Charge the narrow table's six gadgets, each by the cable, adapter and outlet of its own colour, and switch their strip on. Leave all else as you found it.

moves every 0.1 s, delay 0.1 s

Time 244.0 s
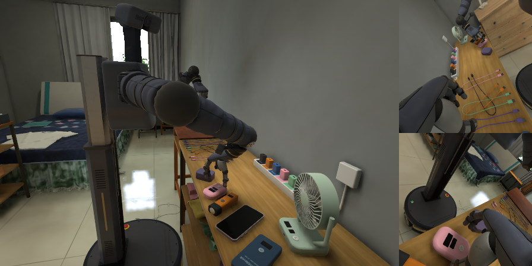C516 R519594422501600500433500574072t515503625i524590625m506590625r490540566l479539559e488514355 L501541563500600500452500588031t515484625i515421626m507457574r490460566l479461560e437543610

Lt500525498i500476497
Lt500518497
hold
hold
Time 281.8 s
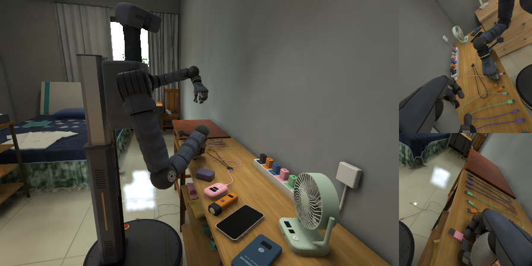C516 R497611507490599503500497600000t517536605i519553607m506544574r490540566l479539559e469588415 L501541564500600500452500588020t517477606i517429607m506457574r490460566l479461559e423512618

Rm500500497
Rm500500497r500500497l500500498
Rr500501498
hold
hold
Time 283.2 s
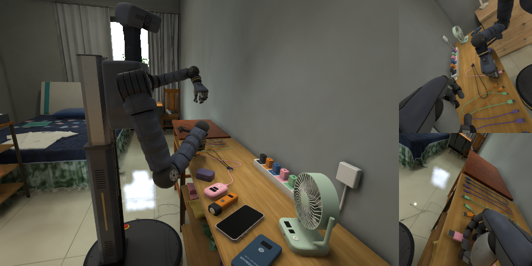C516 R497604507490599503500497600000t517537606i520552607m506544570r490541562l478539556e471588416 L501541564500600500452500588020t517477606i517429607m506457574r490460566l479461559e423512618

R500492500
Rt500504498i500496498
hold
hold
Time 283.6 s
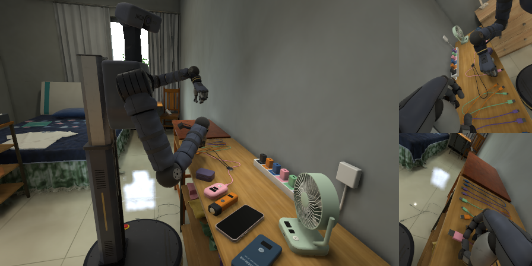C516 R497601507490599503500497600000t517537606i519552607m507544570r490541562l478539556e474587416 L501541564500600500452500588020t517477606i517429607m506457574r490460566l479461559e423512618

R502487500
R504475499500501500500
R506469499e525489502
R506470498e529486499
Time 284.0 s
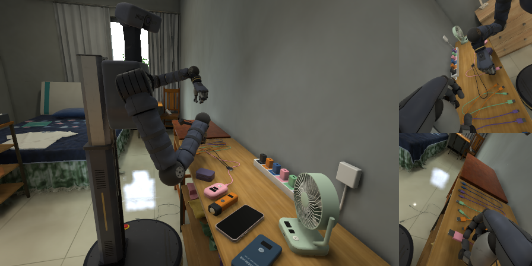C516 R498594507490599503501497600000t517537606i519552607m507544570r490541562l478539556e477586418 L501541564500600500452500588020t517477606i517429607m506457574r490460566l479461559e423512618

R507469497500499497500
R509467496500499494500m500500499l500501499
R511466495501498491500m500500498r500500499
R513465494501498489500r500501498l501501498
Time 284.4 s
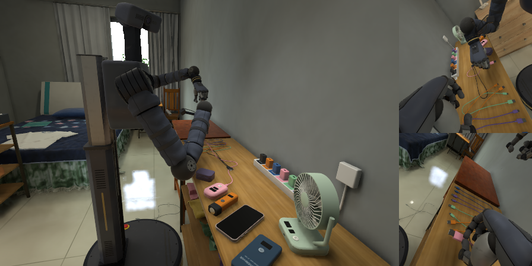C516 R502579506498600504499496600000t517537606i519552607m507544569r490541561l478540556e490579419 L501541564500600500452500588020t517477606i517429607m506457574r490460566l479461559e423512618

R516467492501498488500m500500498
R519469490501499489500r500501498l500500498
R522473488500499491500
R525475487500498492500
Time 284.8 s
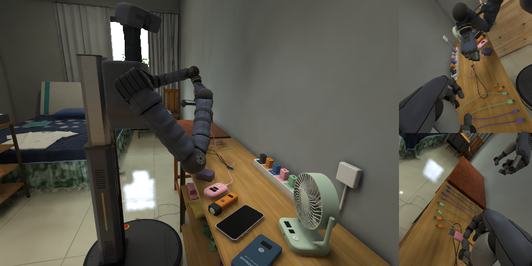C516 R511566502514599505496495600000t517537606i519552608m507544567r490542559l478540554e499573419 L501541564500600500452500588020t517477606i517429607m506457574r490460566l479461559e423512618

R526477487501498492500
R527478486501499493500e512487494
R527478485500499493500
R527478486500499493500
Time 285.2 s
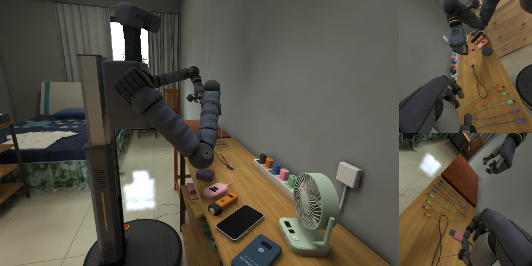C516 R523556496525597507494495600000t517537606i519552608m507544567r490542559l478540553e505566416 L501541564500600500452500588020t517477606i517429607m506457574r490460566l479461559e423512618

R524481487500499494500
R521484489501500495500
R512490493
R504496498500500499500
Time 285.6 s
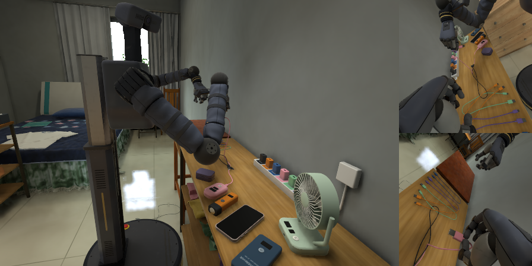C516 R531549491531595508493494600000t517537606i519552608m507544567r490542559l478540553e508562413 L501541564500600500452500588020t517477606i517429607m506457574r490460566l479461559e423512618

hold
hold
hold
hold
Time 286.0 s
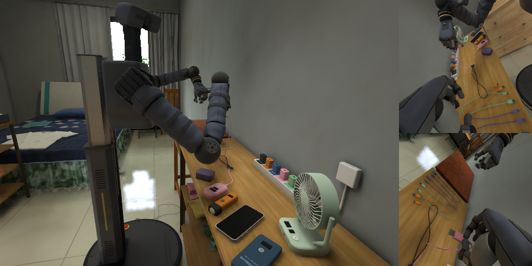C516 R532549492531595507492495600000t517537606i519552608m507544567r490542559l478540553e509561413 L501541564500600500452500588020t517477606i517429607m506457574r490460566l479461559e423512618

hold
hold
hold
hold
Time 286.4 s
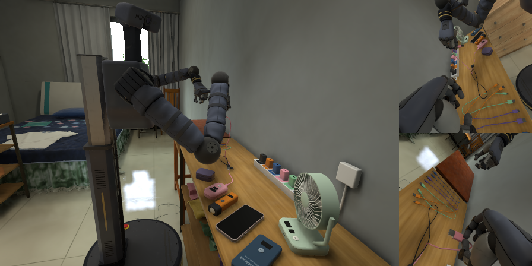C516 R531549492531595507492495600000t517537606i519552608m507544567r490542559l478540553e509561413 L501541564500600500452500588020t517477606i517429607m506457574r490460566l479461559e423512618

hold
hold
hold
hold
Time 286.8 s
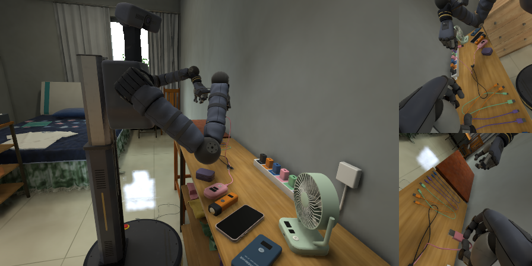C516 R531549492531595507492495600000t517537606i519552608m507544567r490542559l478540553e509561413 L501541564500600500452500588020t517477606i517429607m506457574r490460566l479461559e423512618

hold
hold
hold
hold
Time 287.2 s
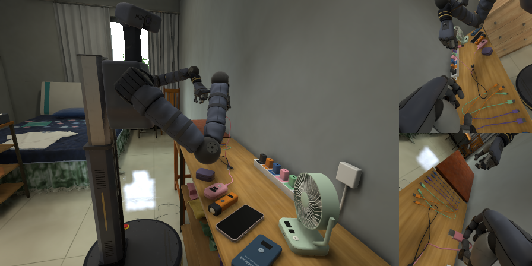C516 R531549492531595507492495600000t517537606i519552608m507544567r490542559l478540553e509562413 L501541564500600500452500588020t517477606i517429607m506457574r490460566l479461559e423512618

hold
hold
R512504490501499495500 L508507488499500499500t500495500i500505500
R524509481501498491500 L518514476498499498500
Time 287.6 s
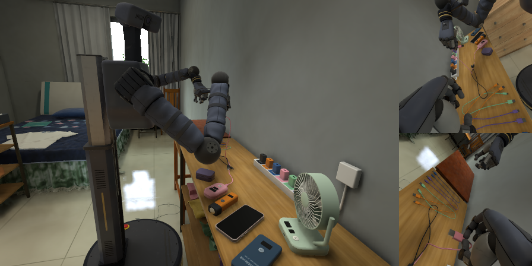C516 R533549491534594508491494599000t517537606i519552608m507544567r490542559l478540553e508562411 L502542562501600499452501588019t517477606i517429608m506457574r490460566l479461559e424512618

R534512473502498489500 L525518467497498498500i501505500
R538512470502498487500 L528520463497497497500i500503500
R539512469502498486500e482506472 L528522462497497497500e535511493
R538512470501497486500e483505476 L528521462496497497500t501499500
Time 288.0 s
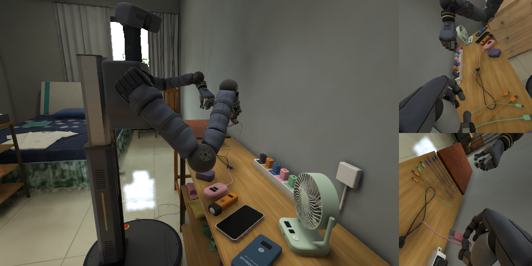C516 R547553480548587511488494599000t517537606i519552608m507544567r490542559l478540553e503563401 L513550549503600495449506586012t517472606i517434608m506457574r490460566l479461559e434516617

R538511470501497486500 L529521463496497496500t500500499i500503499
R539510469501498486500 L529522462496497496500t501493497i502509496m500500497r500500498l500499498
R540509469502498486500 L528521462497497496500t500498499i500502499m500500499r499500500l501500500
R540507469501498486500 L528521462497497497500t501493498i501506498m500500498r500500498l500500499
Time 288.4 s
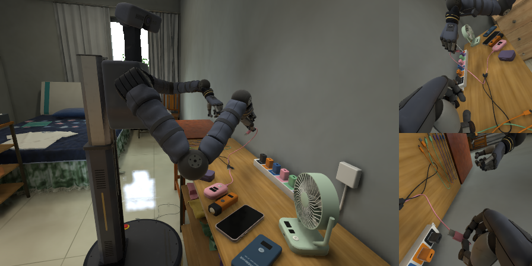C516 R565557468564575515483495598000t517537606i519552608m507544567r490542559l478540553e497565391 L525559533508599490446513583006t518469605i518439606m506457573r490460565l478461558e450522613

R539506469501498486500 L529521463496497497500t500502502i499495502m500500502r500500501l500500501
R539506470501498486500 L529522463496497497500t500503502i499496502l500500501e531517478
R538511470501499486500 L529522463496497496500e530516476
R537516471501499486500 L529522462496497496500e528517474
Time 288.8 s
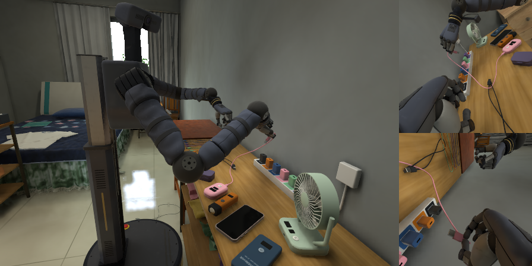C516 R583560455577561519479496598000t517537606i519552608m507544567r490542559l478540553e493564386 L538568516512598485444519580008t518470606i518436607m506457574r490460566l478461559e465530604

R533526474500499486500m500501499 L528522463496497497500
R528532478500499487500 L528522463496497497500
R518531485500499490500 L529522463496497497500
R509526492500499494500 L529521463496497497500
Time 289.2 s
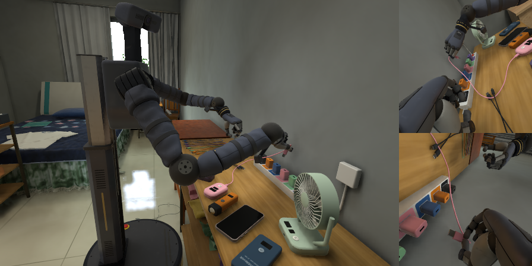C516 R596571444587545521477499597000t517537606i519552608m507545566r490542559l478540553e491567387 L550578500517597480441526577010t518471607i518435608m506457574r490460566l479461560e476538592

R503521498 L529522463496497497500
R500517500 L529522463496497497500
R499510501 L529522463497497497500
R500503500 L528521465497497497500
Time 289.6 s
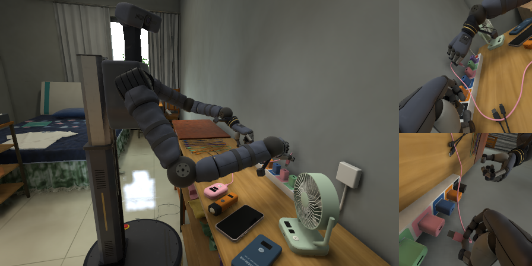C516 R598580443588542521476500597000t517537606i519552607m507545566r490542559l478540553e488570389 L564588482521594475439533572010t518471607i518435608m506457574r490460566l479461560e487547571

L524518470497498497500
L519514477497498497500
L511508488e505501484
hold
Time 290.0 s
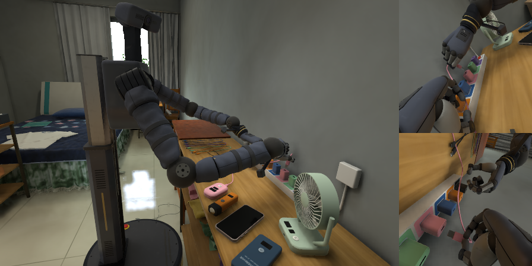C516 R598580443588542521477500597000t517537606i519552607m507545566r490542559l478540553e489570389 L572594471524593472439537570010t518471607i518435608m506457574r490460566l479461560e491550560

hold
hold
hold
hold
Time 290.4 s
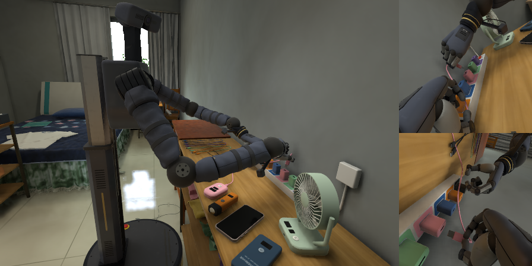C516 R598579443588542521476500597000t517537606i519552607m507545566r490542559l478540553e489570389 L572594471525593472439537569010t518471607i518435608m506457574r490460566l479461560e491549559

hold
hold
R499500499
hold
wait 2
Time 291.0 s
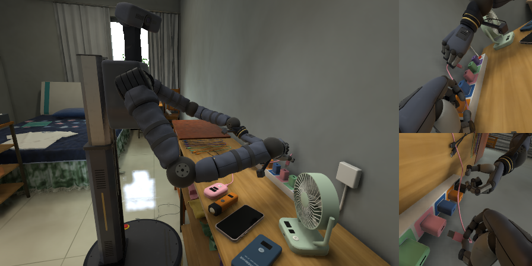C516 R598580443588542521476500597000t517537606i519552607m507545566r490542559l478540553e488570389 L572594471525593472439537569010t518471607i518435608m506457574r490460566l479461560e491550559

R500501502
R500502503
R500502503
R500502503
R500503502
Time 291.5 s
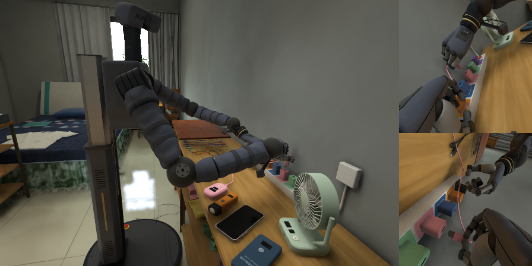C516 R598580444588542521476500597000t517537606i519552607m507545566r490542559l478540553e488570390 L572594472525593472439537569010t518471607i518435608m506457574r490460566l479461560e491550559

R500504501
R500503500
R500502500
hold
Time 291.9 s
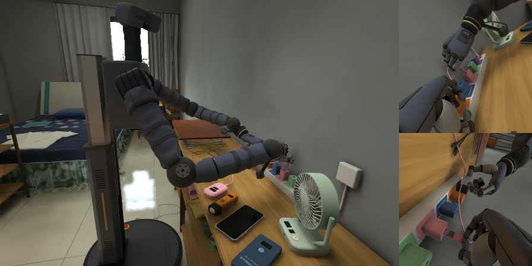C516 R598582444588542521476500597000t517537606i519552607m507545566r490542559l478540553e488571390 L572594472525593472439537569010t518471607i518435608m506457574r490460566l479461560e491550559

hold
hold
R500499500500503500500
R500497500500506500500
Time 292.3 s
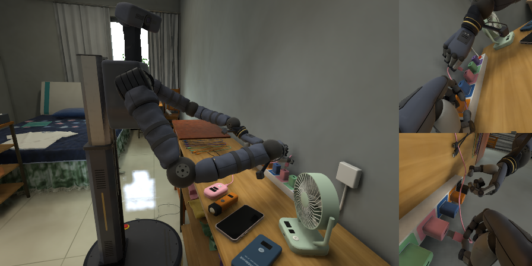C516 R598582444588542520478500598000t517537606i519552607m507545566r490542559l478540553e488571390 L573594472525593472439537569010t518471607i518435608m506457574r490460566l479461560e491550559

R499496500500507500500
R499496500500507500500
R500499500
R500502500
